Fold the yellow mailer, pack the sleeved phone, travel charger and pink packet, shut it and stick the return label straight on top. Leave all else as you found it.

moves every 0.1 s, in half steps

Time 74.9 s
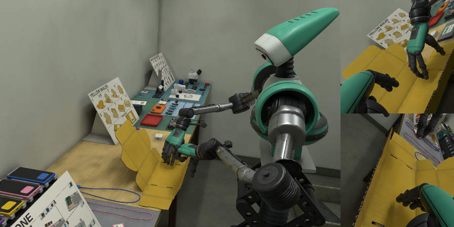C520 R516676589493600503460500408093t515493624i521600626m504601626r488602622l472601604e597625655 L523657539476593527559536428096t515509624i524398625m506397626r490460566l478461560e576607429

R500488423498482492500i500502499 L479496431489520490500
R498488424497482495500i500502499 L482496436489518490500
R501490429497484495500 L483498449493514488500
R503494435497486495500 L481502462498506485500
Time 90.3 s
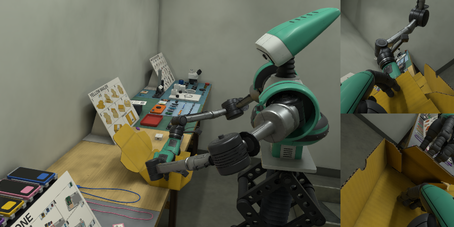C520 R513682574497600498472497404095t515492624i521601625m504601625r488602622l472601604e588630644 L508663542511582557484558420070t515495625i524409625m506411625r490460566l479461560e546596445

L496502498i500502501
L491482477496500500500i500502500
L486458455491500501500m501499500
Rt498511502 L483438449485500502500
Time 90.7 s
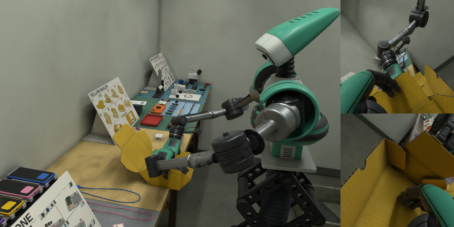C520 R513682574497600498472497404095t515492624i521601625m504601625r488602622l472601604e588630644 L507657536510584553483554418069t515495625i524411625m506410626r490460566l479461560e548593442

L487428463478500502500
L492416486470500504500
R502530503m499500501 L493414504465500505500m499500500
R502512503 L497442525468498505500e489444509
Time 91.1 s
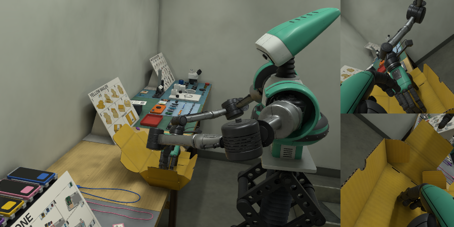C520 R513682574498600498472497404095t515492624i521601625m504602625r488602622l472601604e588630644 L507641533506593535482536408070t515495625i524411625m506410625r490460566l479461560e551582438

R503490505 L499480540474496504500
R504470507t499509502 L501504548480496503500
R503454512t500503501m500499500 L504506549482496502500
R512458535496506500500t501493499m501500499 L507504550482496504500
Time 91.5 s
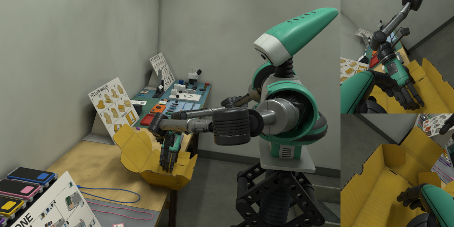C520 R513675576499600498472498404085t513501626i521601625m503601626r488602622l472601604e588628646 L507641542504598521484522404070t515495625i524411625m506410625r490460566l479461560e546575443

R520472563490514504500t502491498 L508504551482496504500
R525486583486518504500 L508506551482494504500
R527490589486518504500 L506506552482494504500
R526490592489518505500 L505506551482494504500
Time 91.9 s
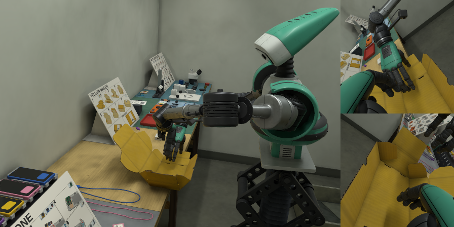C520 R518672590495599491462490408093t515493624i521601625m504601625r488602622l472601604e600624656 L508642551501599510487510401070t515495625i524411625m506410625r490460566l479461560e539568453

R525490588489518505500 L503510547482496504500
R515496563486522497500 L503528531488498503500
R505502535483526487500 L504550514
R496504517482530483500 L502566499
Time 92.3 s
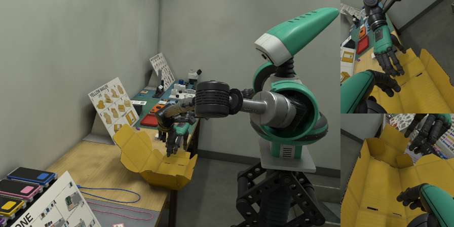C520 R521671603496598480446481418094t515493624i521601625m504601625r488602622l472601604e611620663 L509650557500600501489501401070t515495625i524411625m506410625r490460566l479461560e534565464

R494504513482530483500e509494506 L500568496
R495504515482530483500 L501566497
R496504517482530483500 L503566501
R499504517482532483500 L501566502
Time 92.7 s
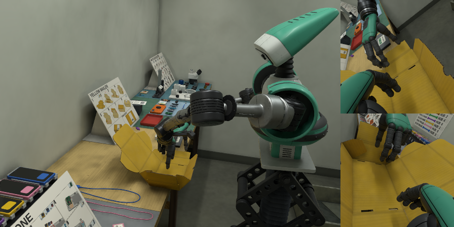C520 R520671606502595468427480434094t515493624i521601625m504601625r488602622l472601604e613619664 L509663557500600501489501401070t515495625i524411625m506410625r490460566l479461560e532572466

R498506515483532484500 L502566499
R496504517483530484500 L502560499
R495504515482530483500 L501552497
R498504515482530483500 L500542500
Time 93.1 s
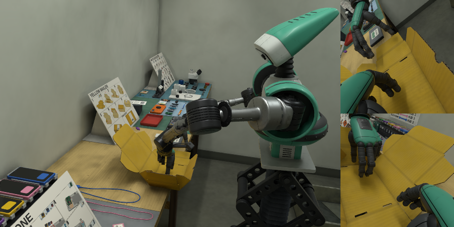C520 R519672609505590456413483455094t515493624i521601625m504601625r488602622l472601604e616618664 L509675557500600501489501401070t515495625i524411625m506410625r490460566l479461560e530579469

R499506514482530483500 L500534500
R498504515483530484500 L501526502
R498504515483532484500 L500522500
R498504515482532483500 L502520499
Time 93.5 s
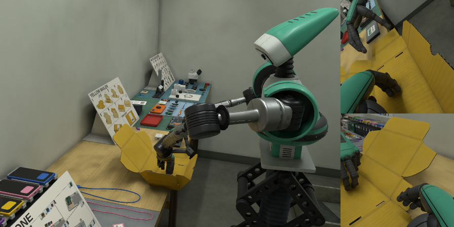C520 R519673612504583444403489477094t515493624i521601625m504601625r488602622l472601604e619618665 L509680557500600501489501401070t515495625i524411625m506410625r490460566l479461560e530584470

R498506515482530483500 L502522499
R498506515482530483500 L501526497
R498506515483528484500 L502532496
R497504511489520490500 L501534494t500498500m500498501
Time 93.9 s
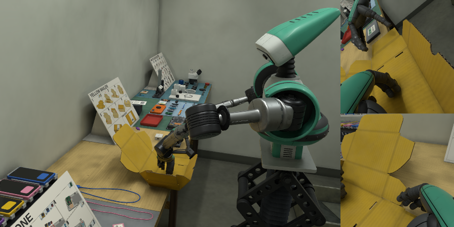C520 R519673614501575434400498497094t515493624i521601625m504601625r488602622l472601604e621616666 L509681558499600502489502401071t515498624i524411625m506413625r490460566l479461560e529584471

hold
Li499499501m500497501
R494502499 Lt499496500
Lm500496502
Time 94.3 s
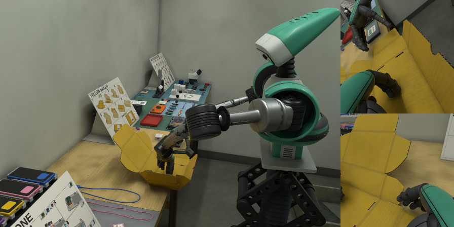C520 R519673614500575434400499499094t515493624i521601625m504601625r488602622l472601604e621616666 L509681558499600502489502401071t515498624i524411626m506412625r490460566l479461560e530585471

Lt499495500
Rt500499500i501501500m500501500r500494500l500499500 Lm500496501
Rt500497500i502503500m501502500r500471496l501484505 Li499499500m500495501
Rt500496499i503504499m502504500r501443472l505454499 Lt499494501
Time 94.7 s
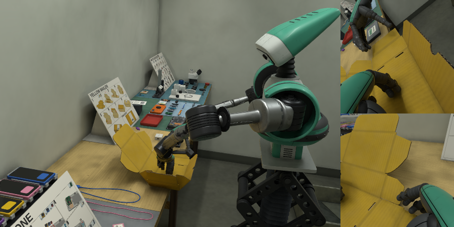C520 R519673614500575434400499499096t515490624i522604625m504603625r488583621l473591607e621616666 L509681558499600503489503401071t515498624i524411626m506412625r490460566l479461560e530585470

Rt500497499m502504500r502447454l507440474
Rr501470453l505457452 Lt499494501i498499500
Rr501494473 Lm500494502
R494502501499500498500r501499491 Lt499493501
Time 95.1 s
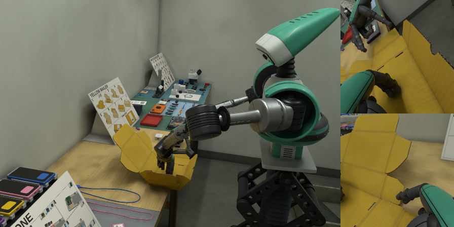C520 R519673614500575434400499499096t515488623i524604625m506606625r490540570l478538563e621616666 L509680558499600502489502401071t515497624i524411626m506412625r490460566l479461560e530585471

Rr501500498l501500497
Rr500500498l501500498 Li499499500
Rr500500498 Lt499493500m500493501
Rr500500498 Lt499492500
Rr500500498l500501499
hold
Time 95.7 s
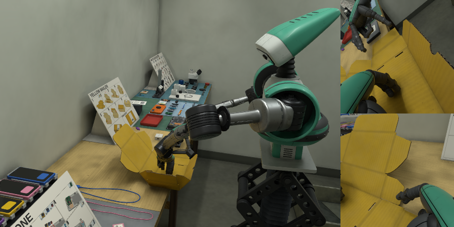C520 R519673614500575433400499499096t515488623i524604625m506606625r490540567l479539559e621616666 L509681557499600502489502401071t515497624i523410625m506411625r490460566l479461560e530585471

Lm500493502
Rr500500499
Lt498492501
hold
hold
Li499501500
Lt498491500m499492502
hold
hold
Li500501500
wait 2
Lt498490500m500491502
Li500502500
hold
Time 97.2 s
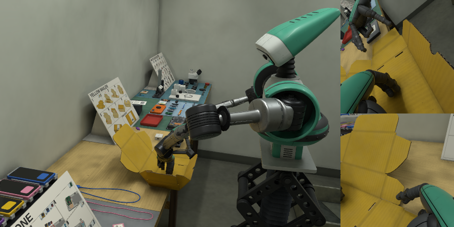C520 R519673614500575433400499499096t515488623i524604625m506606625r490540566l479539559e621616666 L509681557499600502490502401071t515496624i523411625m507411625r490460566l479461560e530584471

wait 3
Li500502500
Lt498489501
hold
hold
R490506504t500502501i500499500m500497500 Lm499491502
R466520516t500500501i500501500m500499500
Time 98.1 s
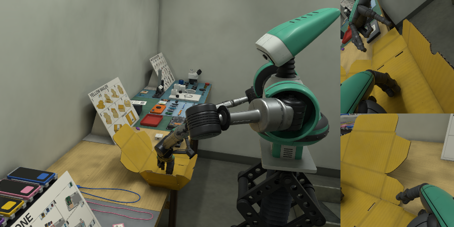C520 R518674614500575433400499499096t515489623i524602626m506605625r490540566l479539559e621616666 L509680557499600502490502401070t515496625i523411625m507411625r490460566l479461560e529584471

R440534525
R436534511
R453524484
R476512461 Lt498489500
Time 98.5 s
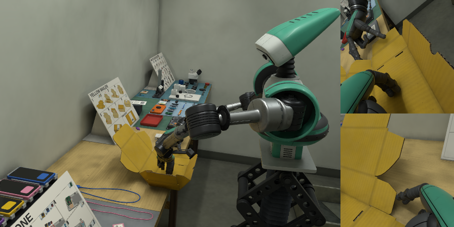C520 R508679614501574433400500499096t515488623i523603625m506605625r490540566l479539559e613624661 L509680557499600502489502401070t515496625i523411625m506411625r490460566l479461560e529584471

R496504451e493498500
R518496461500504500500 Li501500501m499490503
R535492474500506500500i501502499
R540486473500510500500
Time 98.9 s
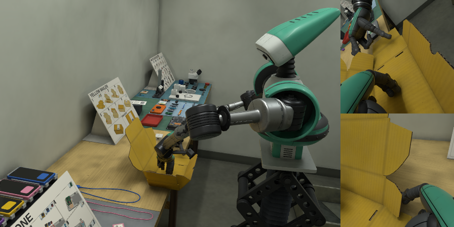C520 R513677607498575433400499502096t515488623i523603625m506605625r490540566l479539559e615622662 L509680557499600502489502401070t515496625i524411626m507411626r490460566l479461560e530584470

R531478467500512500500i501502499 Lt498489499
R519476458499512498500i502504499
R512480450499512498500
R503486447500514500500i502505498 Lt498490500i500500499m498490502
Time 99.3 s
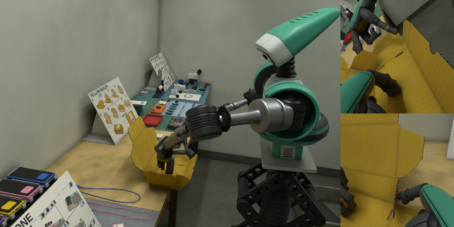C520 R517673598492575434401499511096t515488623i523605625m506605625r490540566l479539559e619619664 L509680557499600503489503401069t515495624i524411626m507411626r490460566l479461560e530585470

R494492448500514500500
R483498454500512500500
R480504463500508500500i502503499 Li499499500
R484506486500506500500 Lm499490501
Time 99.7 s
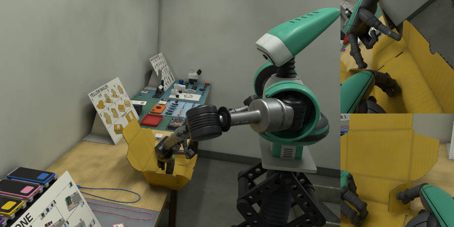C520 R515672589487575435402499519096t515488623i524605625m506605625r490540566l479539559e619627659 L509680557499600503489503401069t515495624i524411625m506411626r490460566l479461560e530585470

R494506513500506500500
R506504544500508500500 Lt498491501
R515504566498510501500
R520506579499514503500i499500500 Lt499491501
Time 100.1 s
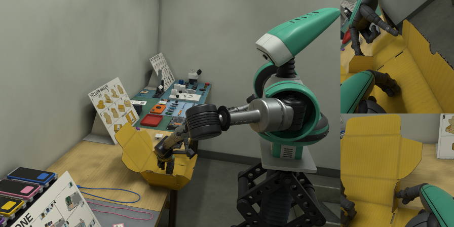C520 R517672597482575436403498524096t515488623i525607624m506605625r490540566l479539559e623625661 L509680557499600502489502401069t515495624i523411625m506410625r490460566l479461560e530584470

R527510579502516503500i499498501
R537514576502518503500
R540516569501518506500 Li501500500
R526514547 Lt499492501
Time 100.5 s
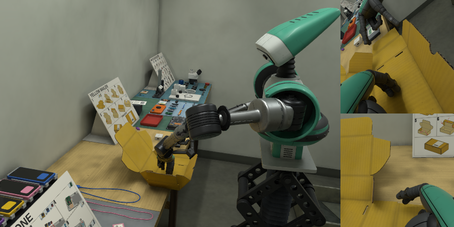C520 R525674613471574440407493537096t515488623i524605624m506605625r490540566l479539559e635617664 L509680557499600502489502401069t515495624i524411625m506410625r490460566l479461560e530584471

R509508518501504502500
hold
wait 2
Lt499493500
R495504503
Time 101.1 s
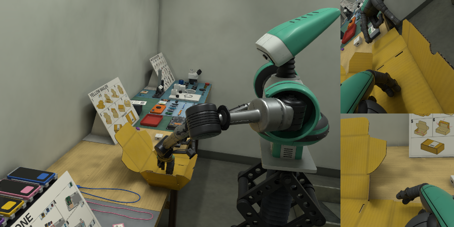C520 R526674614470575440407493537096t515488623i524605624m506605625r490540566l479539559e638617664 L509680557499600502489501401069t515495625i524411625m506411625r490460566l479461560e529584471

R490506504 Li499500500
R489506505
hold
Lt499494500
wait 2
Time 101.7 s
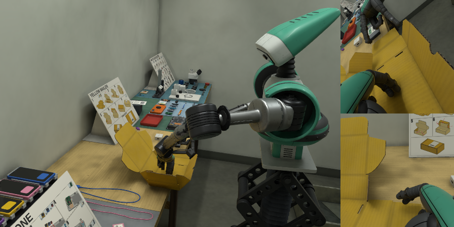C520 R525675615470575440407493537096t515488623i524605624m506605625r490540566l479539559e637617664 L509680557499600502489502401069t515495624i523411625m506411625r490460566l479461560e529584471

R521516492 Lm499490502
R541526479499502498500
R530524461
R497512450500500500500
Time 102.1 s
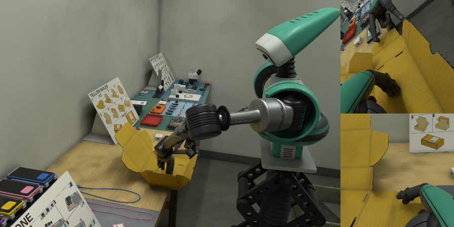C520 R531678611470575440408493538096t515488623i524605624m506605625r490540566l479539559e643620660 L509680557499600502489502401069t515495624i523411625m506411625r490460566l479461560e530584471

R471500457500496500500
R457494472500494500500e457516503 Lt500494500
R448488485499492498500e440500518
R444482490497490495500e435492521 Li501500500
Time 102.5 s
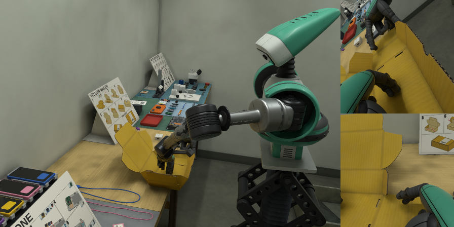C520 R525677603472574439406493535096t514488623i524605624m506605625r490540566l479539559e636624659 L509680557499600502489502401070t515495624i523411625m506411625r490460566l479461560e530585470

R447480486499488494500t502501501
R452482475499488494500
R460488466499488494500t503501500 Lt499494501
R467490457499490494500
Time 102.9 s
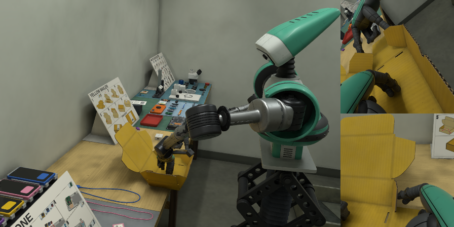C520 R516673598480575436404497526096t513489623i524605624m506605625r490540566l479539559e624625661 L509680557499600502489502401070t515496624i524411625m506411625r490460566l479461560e530585470

R478496453500490496500 Li500500501m499489502
R487500452498492497500
R496504455499494498500t504501501
R500508465499496498500t505501500
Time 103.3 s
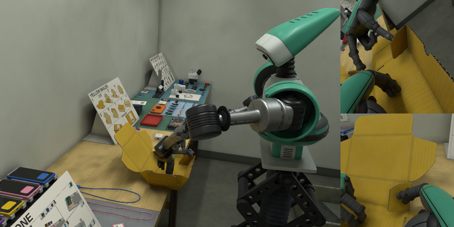C520 R514672589486575435402499521096t515489623i524605624m506605625r490540566l479539559e618629657 L509680557499600502489502401069t515495625i524411626m506411625r490460566l479461560e530585470

R504508491t503499499 Li499500500
R506506525t502496498 Li499500499
R507504554t500495498 Lt500495500
R507504569500498500500t499496499
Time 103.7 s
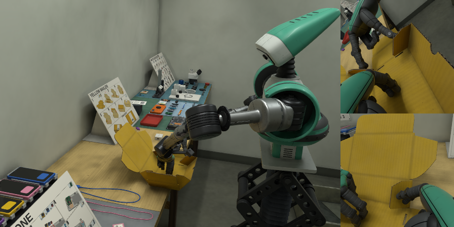C520 R516673592486574435402499520096t518486621i524605625m506605625r490540566l479539559e620626660 L509680557499600502489502401069t515495624i523411625m506411625r490460566l479461560e530584470

R494510567499488498500t498500500
R478518563496480498500t498503502
R461522559495474496500e461488505 Lm499488501
R456524555493470497500e461524482
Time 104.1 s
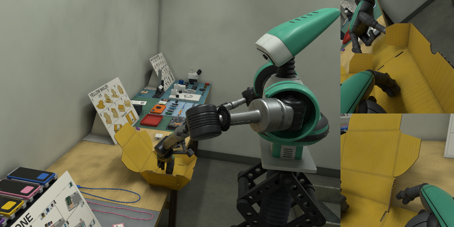C520 R514676604495574433400501508096t516488623i524605625m506605625r490540566l479539559e616618665 L509680557499600502489502401070t515495624i523411625m506411625r490460566l479461560e530585470

R465518535492472498500t499501501e465534474
R480508517496484500500
Li501500500
Lt499495501
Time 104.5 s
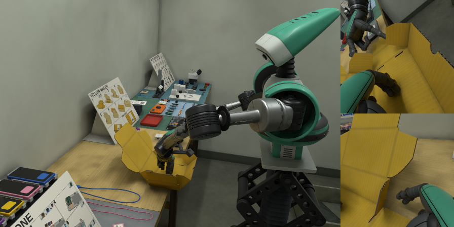C520 R510677609504571430400501495096t515489623i524605625m506605625r490540566l479539559e611622661 L509680557499600502489502401070t515495624i523411625m507411625r490460566l479461560e530584470

R497504502
Lt499496501
Rt500497499i499504498m500502499r500500501
Rt499489495i499513494m500509496r499501513l500499506 Lm498488502
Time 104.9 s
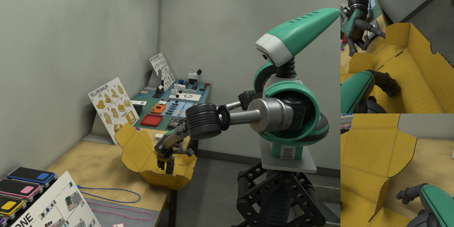C520 R510677609504571430400501495096t515488623i524606624m506605625r490540566l479539559e611622661 L509680557499600502489502401069t515495625i524411625m507411625r490460566l479461560e529584471

Rt498482489i498519488m499518489r497524541l499506529
Rt501479485i498518487m498519487r496566545l494538545
Rt499486489m498512490r497586523l491579523
Rt501493493i499508492m499510492r500562501l491578496
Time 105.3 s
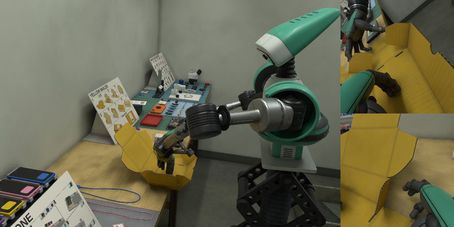C520 R510677609504571430400501495096t515467609i522626611m504625613r486597616l474575606e611622661 L509680558499600502489502401069t515495625i524411625m506411625r490460566l479461560e529584471

Rt500497497l495546483
Rm500504497r501512494l500513489
R493504497l500505494
R489508478500498500500 Lt499497500
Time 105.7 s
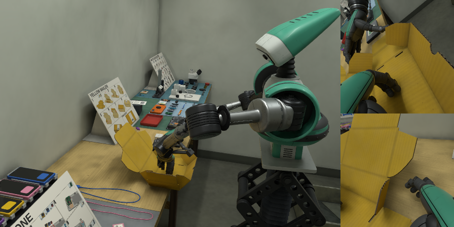C520 R510677609504572430400501495096t515464607i521630607m504630608r487627607l470620589e611622661 L509680558499600502489502401069t515495625i524411625m506411625r490460566l479461560e529584471

R485512456500496500500l499504496 Lm499487502
R482512443499496503500l500503497
R485510446500496504500
R507510458497500511500l500501499
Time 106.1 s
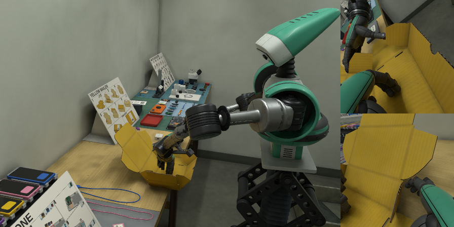C520 R508679598504572430400499493096t515464607i521630607m504630608r487631605l470624584e608626658 L509680557499600502489502401070t515495624i524411625m506411625r490460566l479461560e529584471

R529508471493504516500
R539508476491508520500
R532508476491512520500i502498502 Lt499497500
R518510475488520519500 Lm498486502
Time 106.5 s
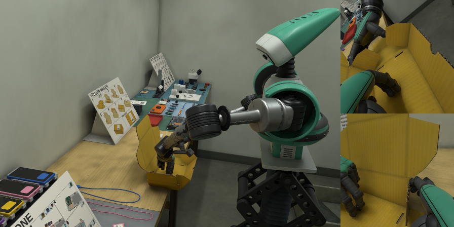C520 R513680594493569428401487497096t515464607i520632605m504630608r487631605l469625583e617628658 L509680558499600502489502401070t515496624i524411625m506411625r490460566l479461560e530584470

R506512475488524515500i502497503
R501508478488522503500i502496503
R499498479489514493500e495492508
R498492482488510488500i502495504e512516485
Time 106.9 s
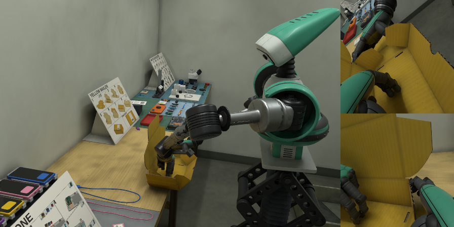C520 R515680590477562425403481514096t514464607i521632605m504630608r487631605l469625583e620628658 L509680558499600502489502401070t515496624i524411625m506411625r490460566l479461560e530585470

R498488485490508480500e529536466
R498480489490508469500t506499500e522534468 Lt500496501m499485502
R495482491491506470500t510499500i503495504e510522478 Lt500495501m499484502
R493490493t512499500
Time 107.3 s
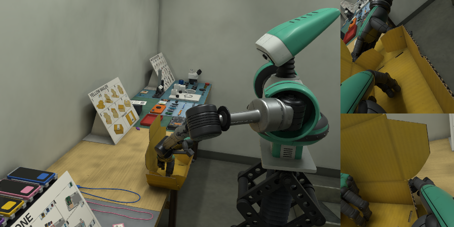C520 R516677588482559421402498521096t506464606i521630607m504630608r487631605l469625583e624633654 L509680558499600503489502401070t515497624i524411625m506412625r490460566l479461560e530585470

Rt514499500 Lm499483501
Rt515499500
Rt516499499
R495498491t512503503i501498501m500497503r500496503l501497504
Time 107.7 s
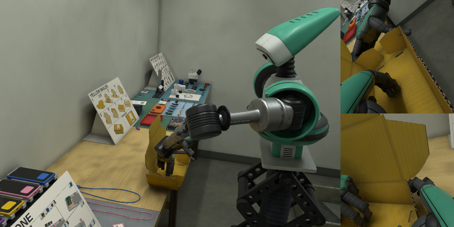C520 R516676588483559421402499521096t509464606i521629608m504630608r487631605l469625583e624633654 L509680558499600502489502401070t515496624i524411625m506412625r490460566l479461560e530585470

R493496493t508509508i500499500m500491507r500490508l502492509 Lt500495500m498483501
R494494494501500497500t506512511i499500500m500488510r500487510l502490511 Lm498482501
R492492495i500501500m500489509r500492506l501495505
R492492495499500498500t508510508m500501499r500495504l501496504 Lt500495501
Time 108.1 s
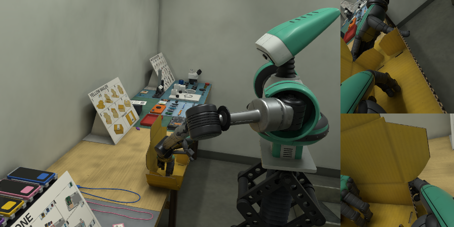C520 R516675589484559421402499520096t507469611i520629607m503623616r487619614l471616593e623632654 L509680557499600502489502401070t515496624i524411625m506411625r490460566l479461560e530585470

R492494498500500500500t509504504i501499501m501498499r500501499l500501499
R492494498500500500500t508499498i501496502m501497499
R492494498t506497497m501495502
Rt502501499i502496503m501494503r500499500l501500500
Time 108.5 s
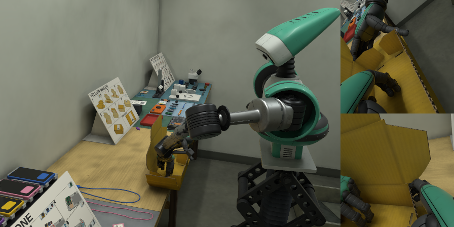C520 R515675589484559421402500519096t511469612i519627608m504623614r487620613l472616594e623632655 L509680558499600502489502401070t515495625i524411625m506409625r490460566l479461560e530584470

Rt501505504
Rt501507505i503498502r500499500
Rt501506504m501495502 Lm499486501
Rt501506503i503498501m501494502r500501500
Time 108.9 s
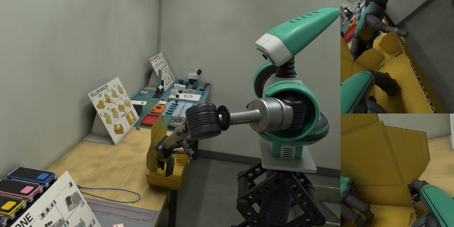C520 R515674589484559421402500520096t510473614i519625610m504622616r487619613l472615594e623632654 L509680558499600502489502401071t515495625i524411625m506409625r490460566l479461560e530584471

Rt500505503i503496503m501492503l500499501
Rt499504503m501491504l500498502 Lt499496500m499487501
Rt498504502i504496503m501491504r500499500
Rt499505502r500499501
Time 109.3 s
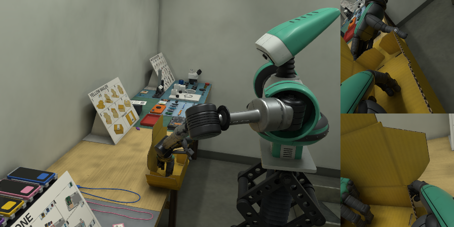C520 R515674589483559421402500520096t509475615i519623612m504620617r487620613l472614595e623632654 L509680558499600502489502401071t515496624i524411625m506409625r490460566l479461560e530584471

Rt499505502i504497502m501491503l500498501 Lm499488501
Rm501491503
Rt498504502r500499501
Ri504498502r500498501 Lm499489502
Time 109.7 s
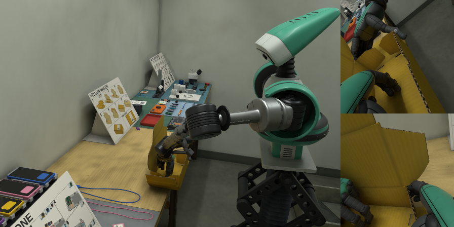C520 R515674589483559421402500521096t508477616i520621613m504619618r487619615l472612596e624632654 L509680558499600502489502401071t515496624i524411625m506409625r490460566l479461560e530584471

Rm501491503 L502530496i499500500
Rr500498501 L501496494
L500454496
Rt499506502i503497502m500490504l500499501 L498414501t500500501m500494501
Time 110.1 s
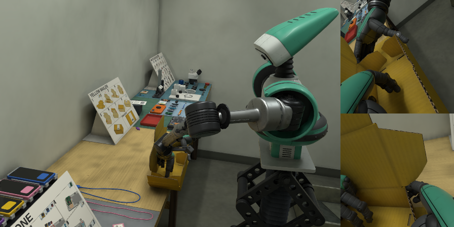C520 R514674588484559421402500520096t508476616i523620614m506617619r487616616l472612596e624632654 L508675557500600502489502401072t515492625i523411625m505399627r490460566l479461560e530582469

R500498500t499507503l500498502 L498392501t500503500m501508499
Rt499507503m499490504r500499500 L501390502m501511498
L499394498499498498500m501510498
L496412479503496498500
